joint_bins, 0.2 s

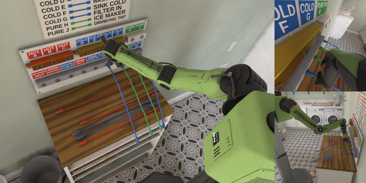R joints 31 32 67 -102 128, 522 -518 1057, 37 -6 -93, -72 -65 -25, 9, tips 17 29 106, 18 64 108, 6 43 74, -10 40 66. Torso joints 920. Base. Camera 376 263 1904, -1 -60 -80, -98 -16 13

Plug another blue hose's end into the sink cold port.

127 129 132 124 127 25 128 128 128 128 128 128 128 128 128 128 128 128 128 128 128 128
